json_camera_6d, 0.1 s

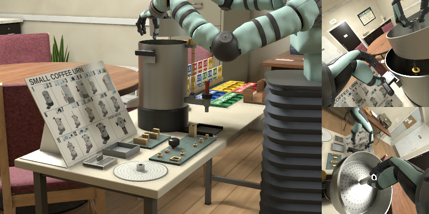R 36 -337 1911, 1 97 25, -96 8 -28, 11, tips 13 25 104, 20 48 105, 6 49 105. L -43 -260 1791, -2 82 57, 75 39 -54, 41, tips 13 -12 104, 20 -65 105, 6 -66 106. Base. Camera 548, 0 -97 -24
{"right": {"position": [0.036, -0.337, 1.911], "rotation": [0.289, 0.231, -0.929, -0.957, 0.084, -0.277], "gripper": 0.011, "thumb": [0.013, 0.025, 0.104], "index": [0.020, 0.048, 0.105], "middle": [0.006, 0.049, 0.105]}, "left": {"position": [-0.043, -0.260, 1.791], "rotation": [0.661, -0.419, 0.622, 0.750, 0.388, -0.536], "gripper": 0.041, "thumb": [0.013, -0.012, 0.104], "index": [0.020, -0.065, 0.105], "middle": [0.006, -0.066, 0.106]}, "base": [0.000, 0.000, 0.000]}

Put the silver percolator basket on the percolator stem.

{"right": {"position": [0.011, -0.322, 1.897], "rotation": [0.287, 0.231, -0.929, -0.958, 0.068, -0.279], "gripper": 0.000, "thumb": [0.013, 0.037, 0.101], "index": [0.019, 0.043, 0.103], "middle": [0.004, 0.042, 0.101]}, "left": {"position": [-0.043, -0.260, 1.791], "rotation": [0.662, -0.419, 0.622, 0.749, 0.389, -0.536], "gripper": 0.041, "thumb": [0.013, -0.012, 0.104], "index": [0.020, -0.066, 0.105], "middle": [0.006, -0.066, 0.106]}, "base": [0.000, 0.000, 0.000]}
